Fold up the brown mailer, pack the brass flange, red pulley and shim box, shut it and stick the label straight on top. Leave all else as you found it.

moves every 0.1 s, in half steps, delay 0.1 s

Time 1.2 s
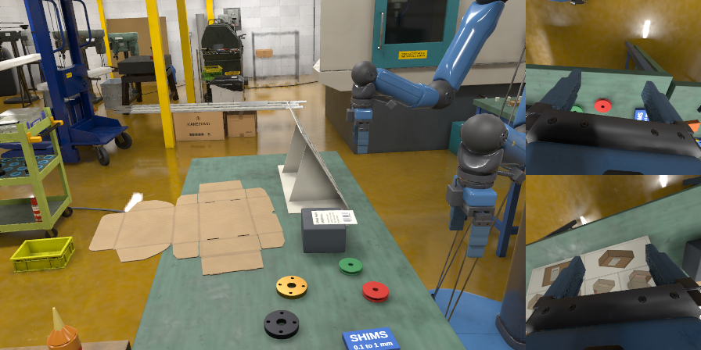C523 R573609564500600500493500400094e642575594 L600617435500600500493500400094e656583486

hold
R500504500 L500504500
R500518500e500518500 L500518500e500518500
R501536501e500536500 L500536500e500536500
R501546501e501544501 L500546500e501544501
R499546499e501542501 L500546500e501542501
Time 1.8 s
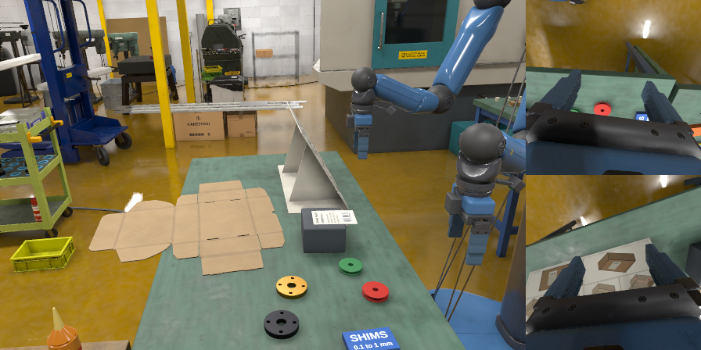C523 R573616564500600500493500400094e643581594 L600625435500600500493500400094e657589486

R500542500e500542500 L500542500e501542501
R500530500e499540499 L500530500e499540499
Re499522499 Le497522497
hold
hold
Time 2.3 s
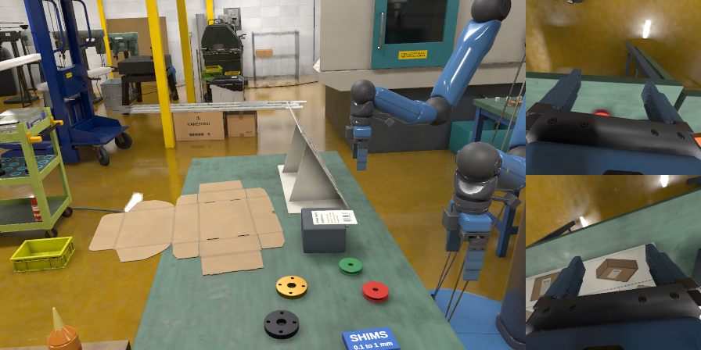C523 R572622564500600500493500400094e642589594 L600631435500600500493500400094e656596486

R503502500
hold
hold
B500495503
B501487508
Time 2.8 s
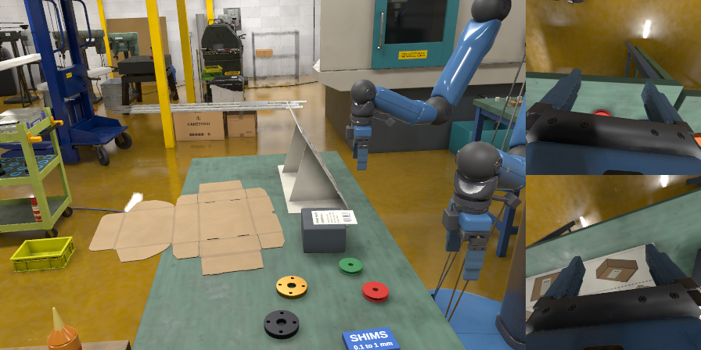C523 R573623564500600500493500400094e642589594 L600631435500600500493500400094e657596487

B503477514
L502496507 B504468520
B504459525
R499500507 B505452530
B506447534
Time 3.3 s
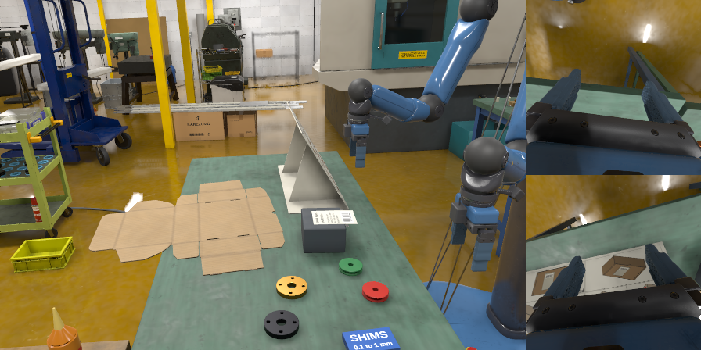C523 R571623573500600500502500400094e638589609 L610631447500600500502500400094e661596503

B507442537
B508437539
B509434541
B509433542
B509433543
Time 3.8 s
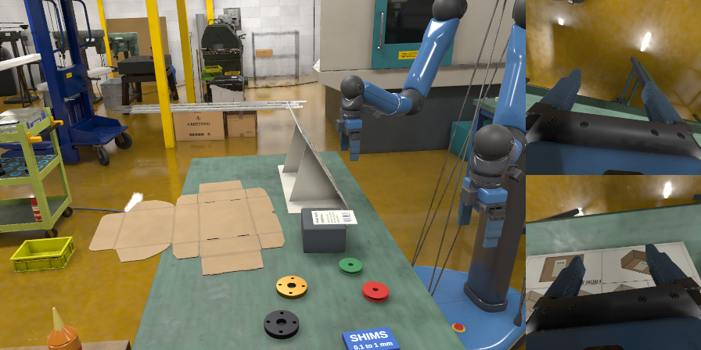C523 R567622588500600500517500401094e628589634 L624631469500600500517500401094e667596532

B508434542
B508437540
B507441537
B506446534
B505452530
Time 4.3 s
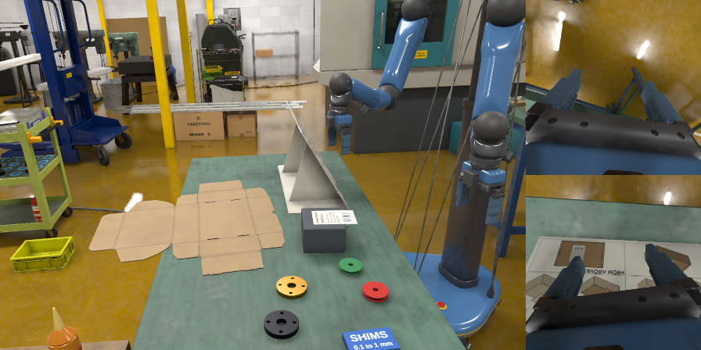C523 R560623602500600500531500405094e614589656 L635631493500600500531500405094e667596562

B505460525
B504468521
B502477515
B501486509
hold
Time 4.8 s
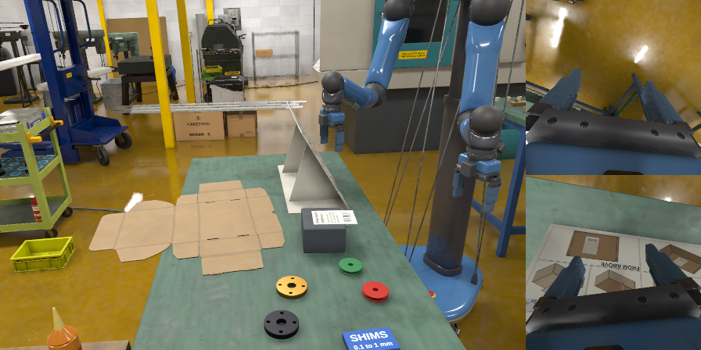C523 R556623609500600500538500407094e606589666 L638631505500600500538500407094e666596576

hold
hold
hold
hold
hold
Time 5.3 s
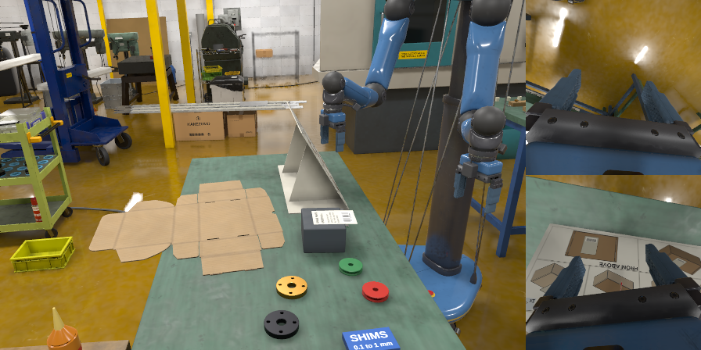C523 R557623608500600500538500407094e606589666 L638631504500600500538500408094e666596575

hold
hold
hold
R491472495480534495489
R480442492460568490479
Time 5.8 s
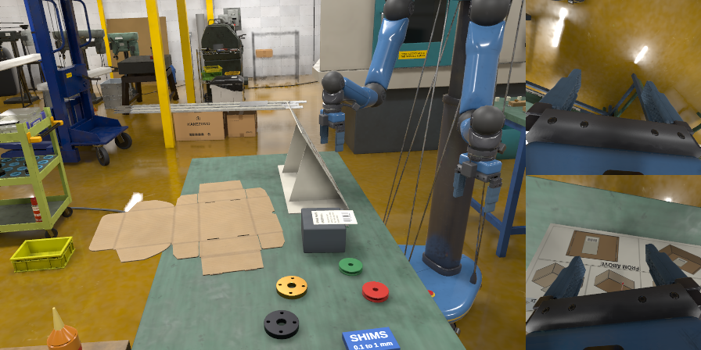C523 R557622608500600498535498406094e606589666 L638631504500600500538500408094e666596576

R470426494457580482500
R469420493462582473468
R466412490466580463500
R461404489467576456487
R457398487468574449500
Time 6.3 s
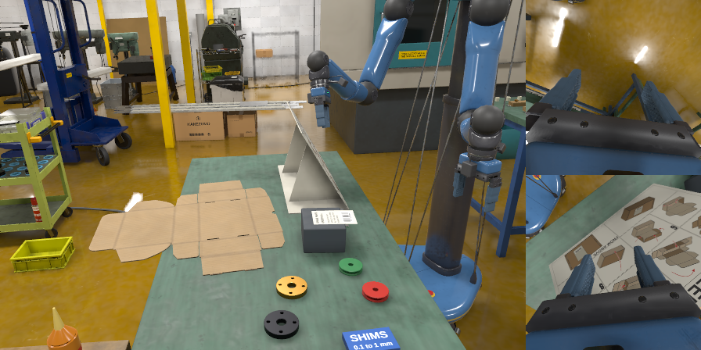C523 R547597605508589456450466421051e597587671 L638631505500600500538500407094e666596576

R454396487474570443489
R444406489484564435500
R434422488493558431494
R425446487505550428500
R420468486512544426500
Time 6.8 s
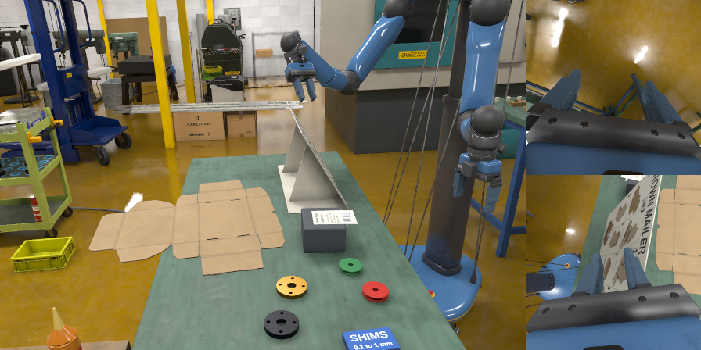C523 R530574602526573437405507468034e576572670 L638631505500600500538500408094e666596576

R423480486510542427500
R433488487506540435500
R460494496503526462500
R489498500501510487500
hold
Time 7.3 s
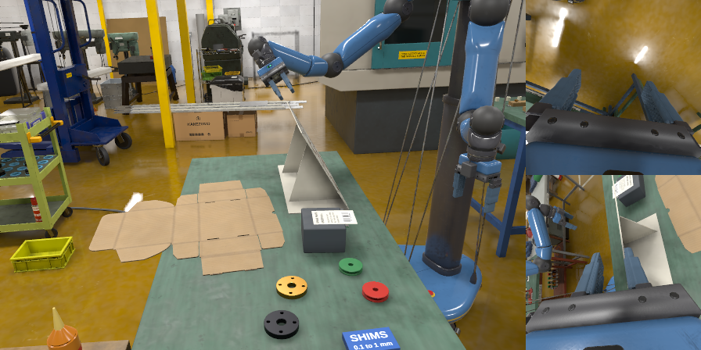C523 R516571600540561431414551495034e564558670 L638631505500600500538500407094e666596576

hold
hold
hold
R501520499
R503538497
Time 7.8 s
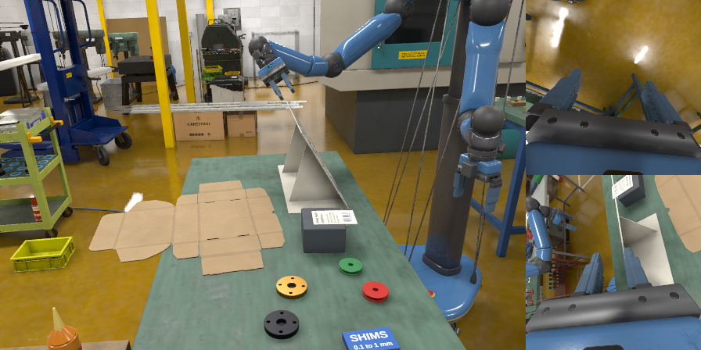C523 R517573599540561431414551495034e564559670 L638631504500600500538500408094e666596576

R507550493
R511552488
R516548477
R520542467
R521536465
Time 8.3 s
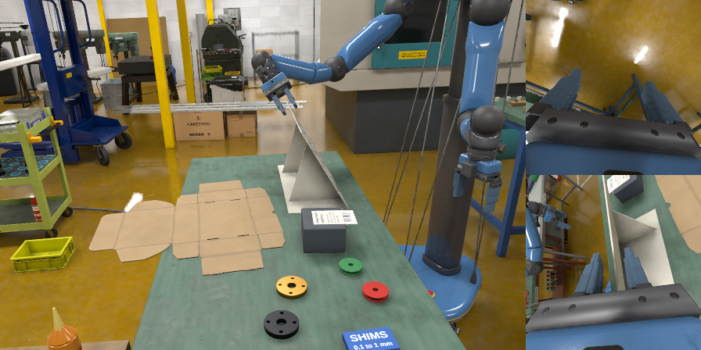C523 R520586594540561431414551495034e568563668 L638631505500600500538500408094e666596576

R517526470
R511512483
R503504497
hold
R499500501500500500466
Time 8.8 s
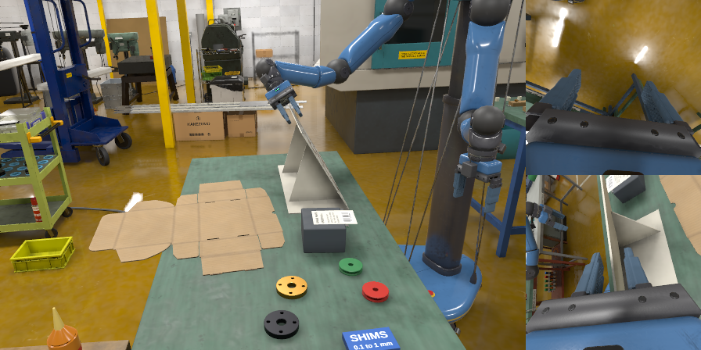C523 R522590590540561431414551495034e570564666 L638631504500600500538500407094e666596576

R500498500
hold
hold
hold
hold
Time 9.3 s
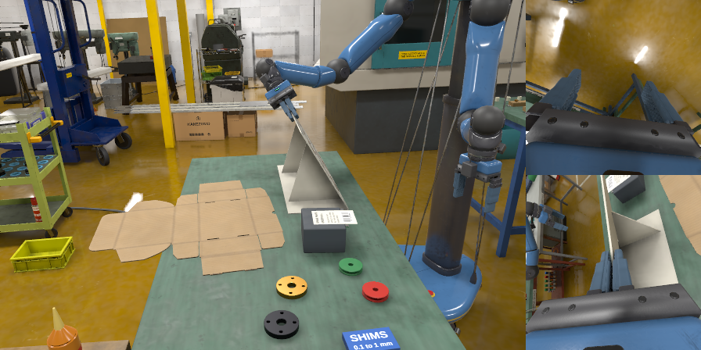C523 R522590590540561431414551495007e570564666 L638631505500600500538500408094e666596576

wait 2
R500498500
R500486500501504493500
R501468501502506486500
R500446500501504487500
R501432501
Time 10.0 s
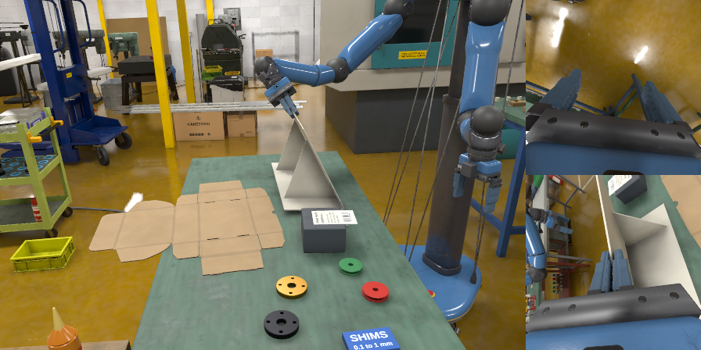C523 R522584590542559431417556498007e568562666 L638631504500600500538500407094e666596576

R501428501
R501428501
R501428501
R500434500
R500458500
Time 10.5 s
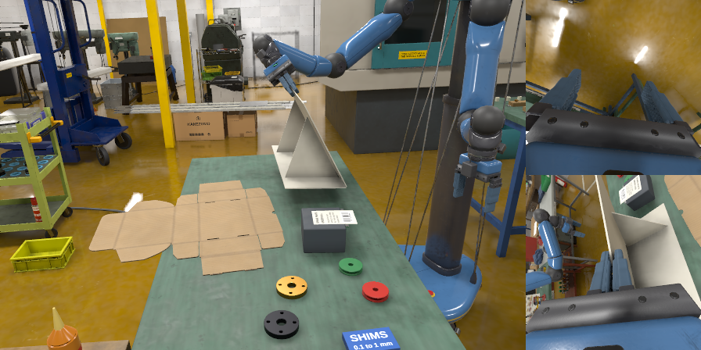C523 R522565590542559431418557498007e565556664 L638631504500600500538500408094e666596576

hold
hold
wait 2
B502501499
B505504496
B509507494
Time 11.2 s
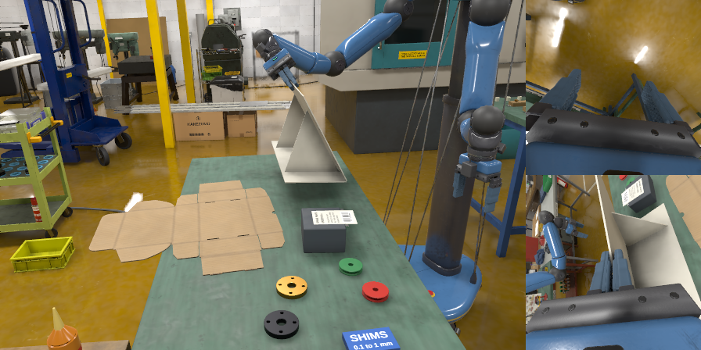C523 R522563590542559431418557498007e564556664 L638631504500600500538500407094e665596575

B513510492
B517513489
B520515486
B523517485
B525519483
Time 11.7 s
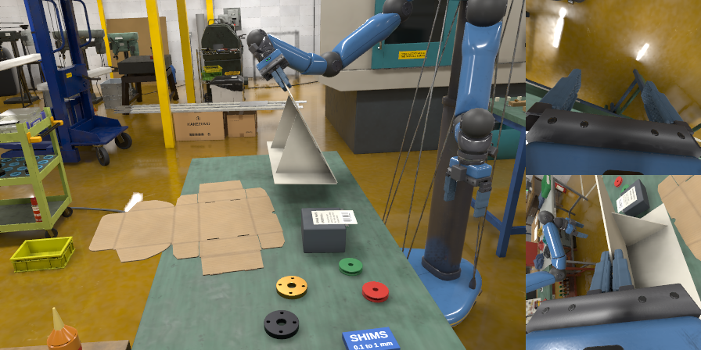C523 R513563587539559429418557502007e558556658 L626631496500600500534500406094e655596565

B528522481
B530523480
B536524480
B540522481
B536518485
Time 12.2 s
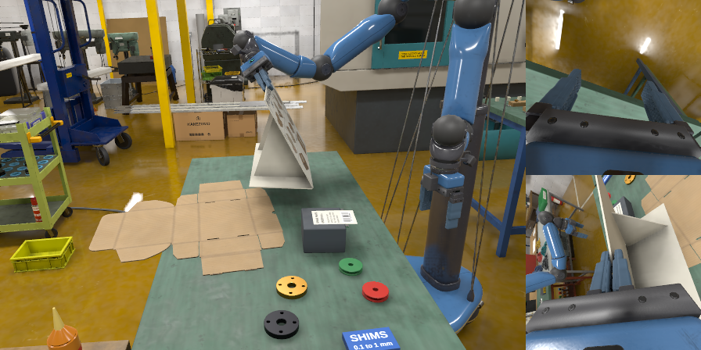C523 R497564582532559426418557509007e549557649 L601631481500600500525500403094e637596547

B533518482
B533525475
B533529473
B533530474
B532530476
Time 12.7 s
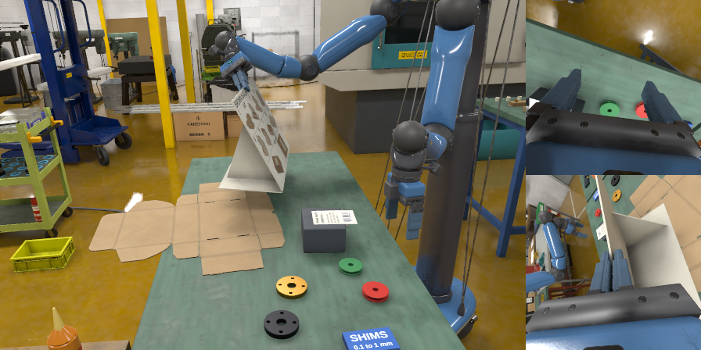C523 R477564580527558423419557515007e534556641 L573631471500600499518499402094e614596533

B530528478
B529525479
B527522481
B525519482
B523517484
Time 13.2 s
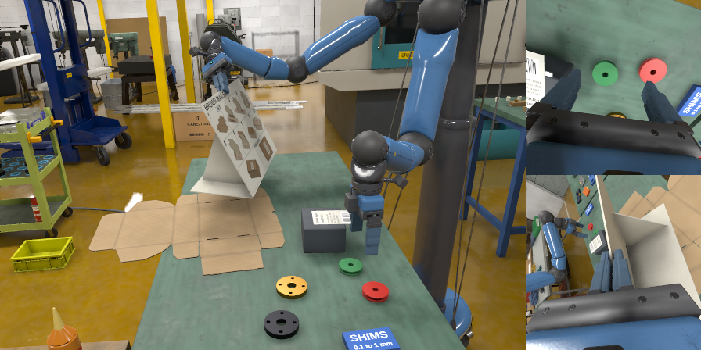C523 R462563575521559422421557522007e523556634 L549631460500600500510500401094e595596519

B520514487
B516512489
B512510492
B508507494
B505504497
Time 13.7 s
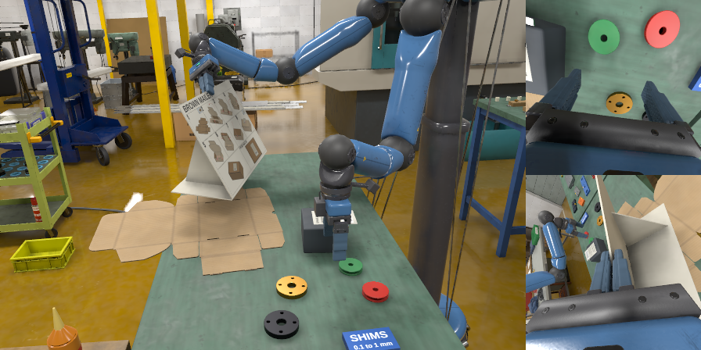C523 R453563574517559421422557525007e517556631 L535631455500600500506500400094e584596514

hold
hold
hold
hold
hold
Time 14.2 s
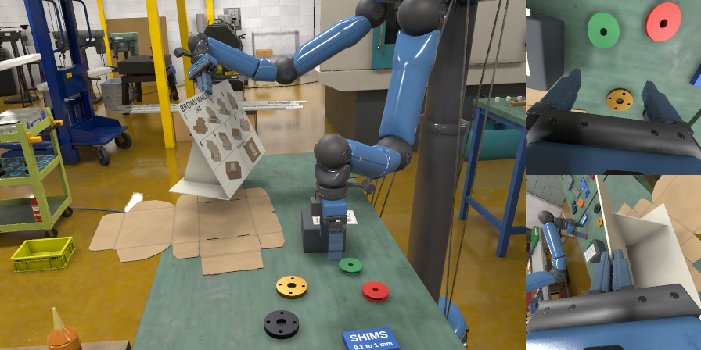C523 R452563574517559421422557525007e517556630 L534631455500600500506500400094e583596513

hold
hold
hold
hold
R494498533499512499500
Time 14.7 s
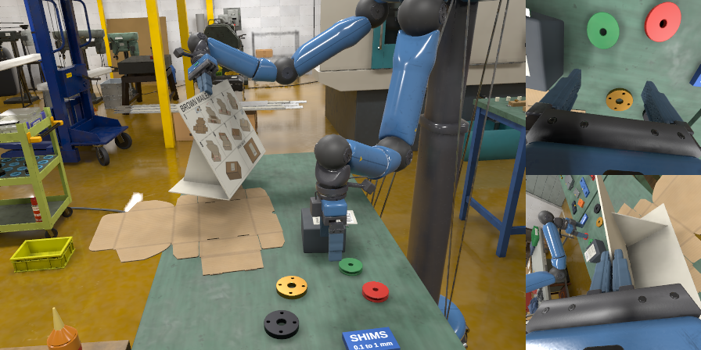C523 R452563574517559421422557525007e517556630 L534631455500600500506500400094e584596513

R487498564499522499500
R484498581499526499500
R483496586497524497500
R482498593498524496500
R479498598498526496500
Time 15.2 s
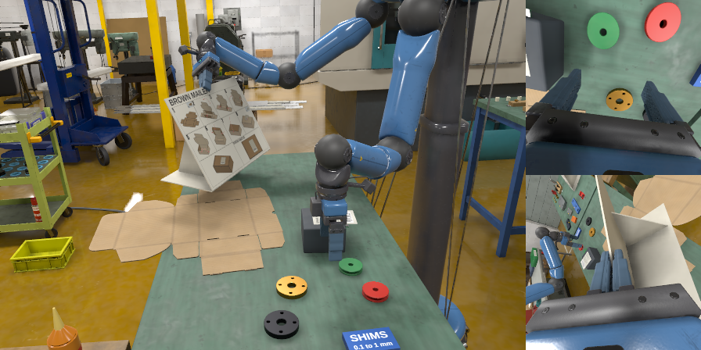C523 R448563593501558418429558540007e520562639 L534631455500600500506500400094e584596513

R480498604499526499500
R480496610499526499500
R479498617497526497500
R477498621497524497500
R478498624499524499500
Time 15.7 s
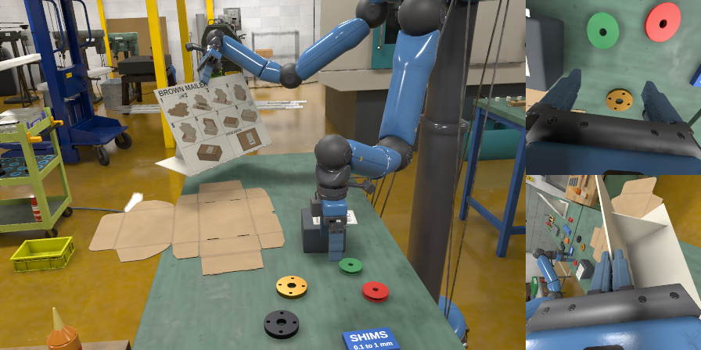C523 R441563627480557420444560557007e524564657 L534631455500600500506500400094e584596513

R476496623499526499500
R476496620499526499500
R479498614500526497500
R482510604500522497500
R485522590499514499500
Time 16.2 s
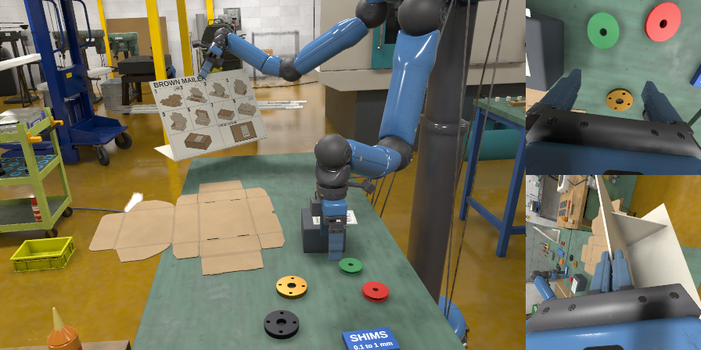C523 R435564659463557427459561568007e525559671 L534631455500600500506500400094e584596513

R492548555499508499500
R495570523
R500580503499500499500
R501574499
R501558499
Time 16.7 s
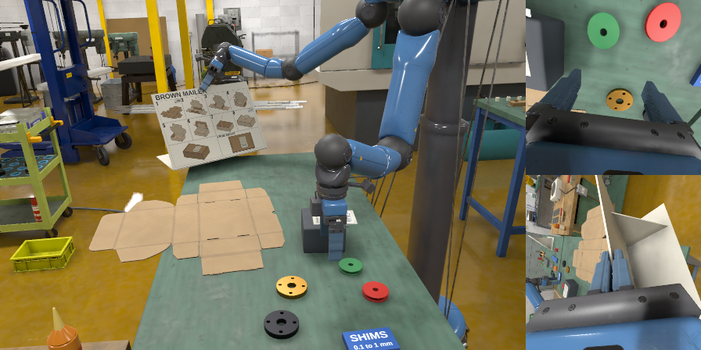C523 R434582667461556427461561569007e528561674 L534631455500600500506500400094e584596513

R501540499
R503526500
R503516500500500500527
R503508500
hold
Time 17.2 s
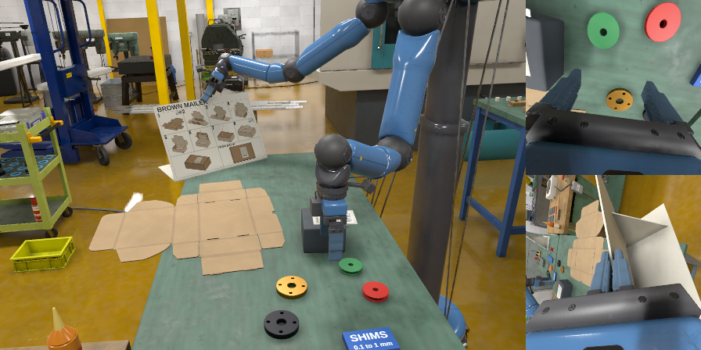C523 R434589667460557428461561569007e528562673 L534631455500600500506500400094e584596513

hold
hold
hold
hold
R500498500
R503496503
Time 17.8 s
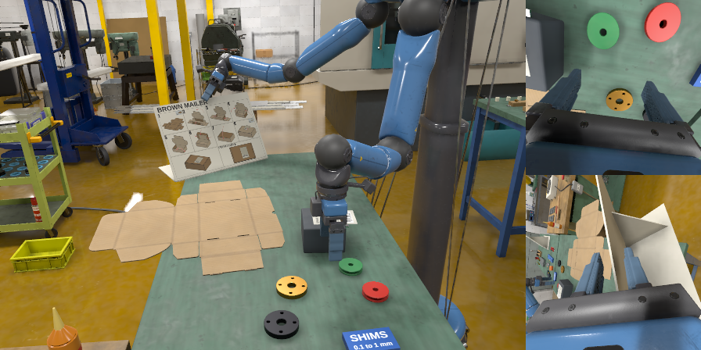C523 R434590667461557428462561569034e528562673 L534631455500600500506500400094e584596513

R512482522504498504500
R523466540507496507500
R523454543509494508500
R518446536510494507500
R511438524509494505500
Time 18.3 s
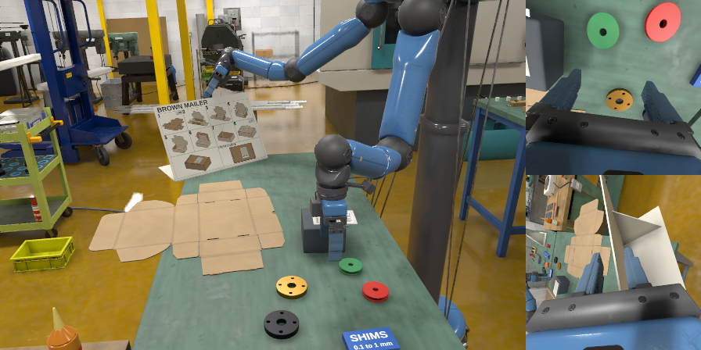C523 R438582675460559430456555571034e530561677 L534631455500600500506500400094e584596513

R505438510509494505500
R503460503
hold
hold
hold
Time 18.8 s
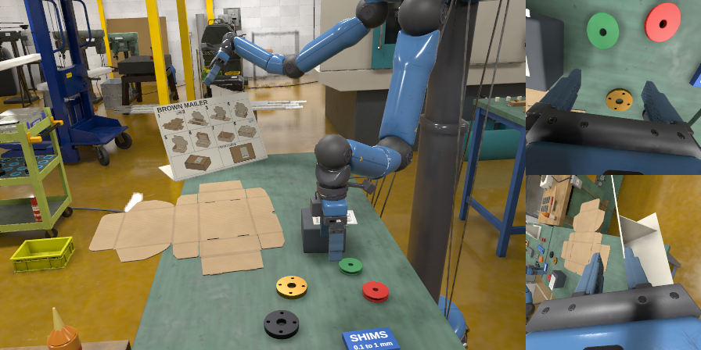C523 R439571677460561432453550572034e528559679 L534631455500600500506500400094e584596513

B500501500
R500498500 B502510500
B505524499
B508536499
B509540499
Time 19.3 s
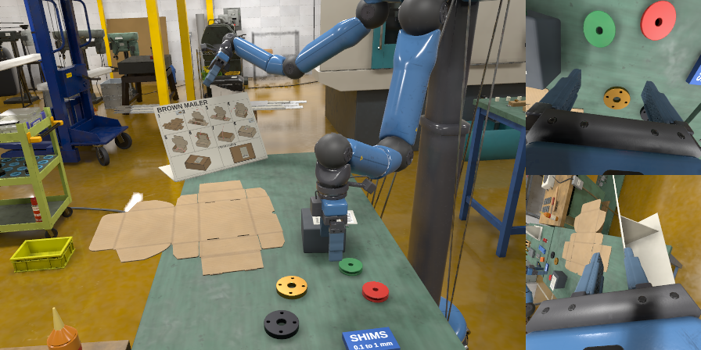C523 R439572673460560431453551572034e527559670 L533630450500600499505499400094e582596504

B508534500
B505520500
hold
hold
hold
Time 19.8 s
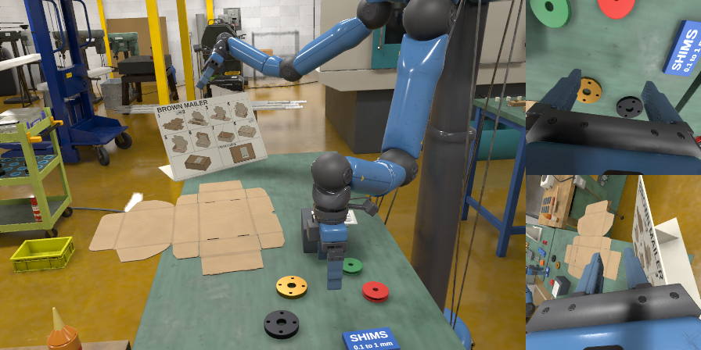C523 R436571656460562432453550573034e525559660 L530632435500600501505501400094e580596494

hold
hold
hold
hold
hold
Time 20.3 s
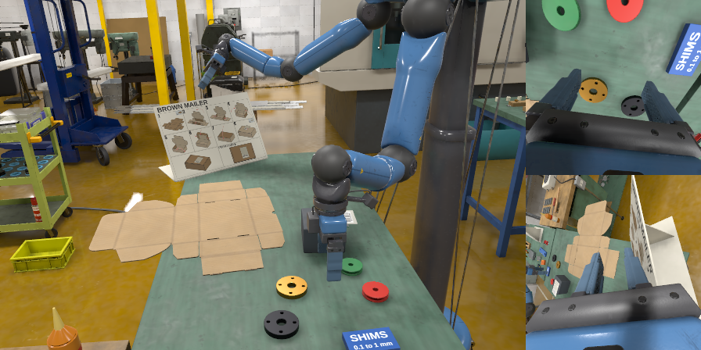C523 R436571657460561432453550572034e525559660 L530632436500600500505500400094e580596494

hold
R504506504503496503504 L498496511500500500493 B500500500
R519524474519474515500 L476502529499498501500
R536544441536452526507 L452510551500496503486
R545558425542442531500 L439514572504496501500
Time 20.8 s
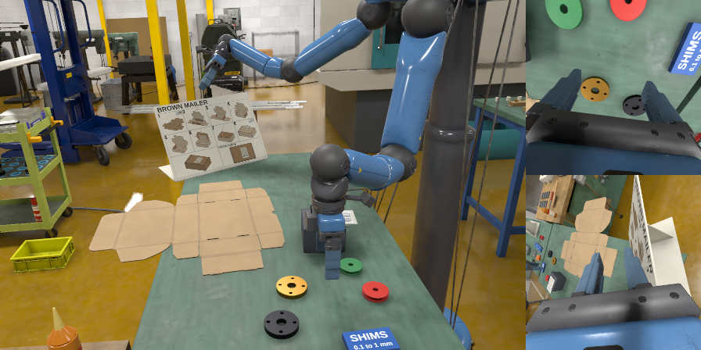C523 R439575655464565433440539570034e527563656 L527631441499600499506499400086e580597497

R550564426539436531511 L434512586506496500493
R555570426538434530500 L433510604504496498500
R559574421536432531503 L436512618503494500493
R562578413535430533500 L444512625
R566582406534428531504 L452514625504496501494
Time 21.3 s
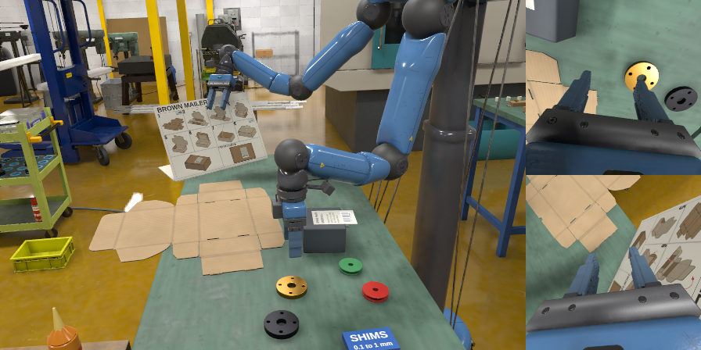C523 R453594633481580444404495526048e536579639 L509635468500600502511502401066e577597504

R567584401533426526500 L465514617504494501500
R567586399532422522504 L473520606504494501500
R564586401529420522500 L483542574504496501500
R563584406529418522503 L492560544504496501500
R562578413528416520500 L498542520
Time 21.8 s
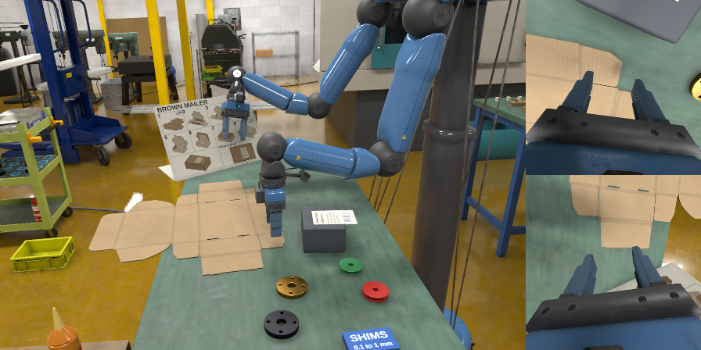C523 R471618606495592462417475451059e551591622 L501643495500600505515505401060e579598510

R558574417526416519500 L499514504
R551568425523414516500
R546568436523412513500
R531576458523412513500
R516576480522418512500
